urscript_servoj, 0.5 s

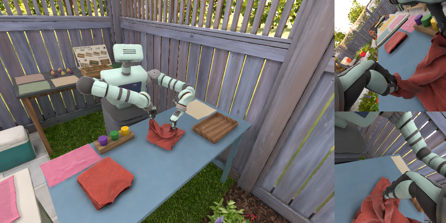R joints 127 51 -104 105 -48 50 110, 443 17 158, 1 -1 -100, -33 94 -1, 0, tips 11 36 105, 18 38 104, 5 45 106. L joints 86 47 -48 85 116 -84 6, 603 75 158, 0 -1 -100, -35 94 -1, 0, tips 13 -28 105, 18 -38 104, 3 -37 105. Torso joints 140. Base. Camera 1220 -443 775, -68 51 -53, 58 81 4
servoj([2.2120, 0.8953, -1.8113, 1.8362, -0.8396, 0.8653, 1.9151]) # right
rq_move(255) # right
set_thumb([0.011, 0.036, 0.105]) # right
set_index([0.018, 0.038, 0.104]) # right
set_middle([0.005, 0.045, 0.106]) # right
servoj([1.5072, 0.8280, -0.8393, 1.4774, 2.0159, -1.4721, 0.1081]) # left
rq_move(255) # left
set_thumb([0.013, -0.028, 0.105]) # left
set_index([0.018, -0.038, 0.104]) # left
set_middle([0.003, -0.037, 0.105]) # left
set_torso([0.140])
set_base([0.000, 0.000, 0.0000])

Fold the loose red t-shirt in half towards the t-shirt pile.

servoj([2.2179, 0.8892, -1.8117, 1.8378, -0.8400, 0.8611, 1.9262]) # right
set_thumb([0.016, 0.068, 0.089]) # right
set_index([0.015, 0.023, 0.096]) # right
set_middle([0.005, 0.034, 0.100]) # right
servoj([1.5027, 0.8377, -0.8356, 1.4891, 2.0187, -1.4711, 0.1089]) # left
rq_move(254) # left
set_thumb([0.016, -0.055, 0.092]) # left
set_index([0.015, -0.022, 0.096]) # left
set_middle([0.005, -0.029, 0.100]) # left
set_base([0.042, -0.114, 0.0003])
